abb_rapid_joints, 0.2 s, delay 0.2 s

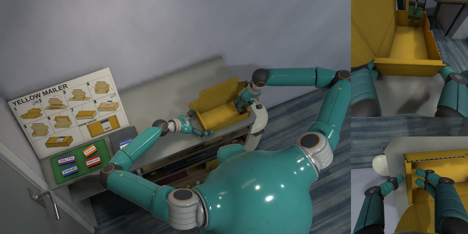R joints 69 73 -67 118 84 -72 -31, 413 -223 891, 8 14 -99, -3 99 14, 25, tips 0 -22 145, 12 21 147, -12 20 146. L joints 61 50 -71 101 119 -28 28, 420 -31 878, 1 -88 -47, -100 -1 0, 104, tips 0 59 146, 12 -62 147, -12 -62 147. Torso joints 480. Base. Camera -247 338 2332, 45 -16 -88, -39 -92 -4
T_ROB_R: MoveAbsJ [69.2,73.0,-66.8,117.6,83.8,-71.7,-31.1], vmax, fine, tool0;
T_ROB_R: g_MoveTo 25.3;
T_ROB_R: Set_thumb [0.0,-21.7,145.3];
T_ROB_R: Set_index [11.5,21.1,146.8];
T_ROB_R: Set_middle [-11.5,20.3,146.1];
T_ROB_L: MoveAbsJ [61.0,50.0,-70.8,101.0,119.0,-28.1,28.4], vmax, fine, tool0;
T_ROB_L: g_MoveTo 104.5;
T_ROB_L: Set_thumb [0.0,59.4,146.1];
T_ROB_L: Set_index [11.5,-62.3,147.2];
T_ROB_L: Set_middle [-11.5,-62.0,147.0];
Set_torso [480.2];
Set_base [0.0,0.0,0.0];

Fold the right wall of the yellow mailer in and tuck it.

T_ROB_R: MoveAbsJ [59.7,79.9,-60.3,114.3,99.7,-57.4,-49.6], vmax, fine, tool0;
T_ROB_R: g_MoveTo 25.1;
T_ROB_R: Set_thumb [0.0,-21.2,145.1];
T_ROB_R: Set_index [11.5,21.0,146.8];
T_ROB_R: Set_middle [-11.5,20.6,146.1];
T_ROB_L: MoveAbsJ [61.1,50.0,-70.9,101.1,118.8,-28.1,28.5], vmax, fine, tool0;
T_ROB_L: g_MoveTo 89.9;
T_ROB_L: Set_thumb [0.0,32.1,146.1];
T_ROB_L: Set_index [11.5,-42.9,150.1];
T_ROB_L: Set_middle [-11.5,-39.0,149.0];
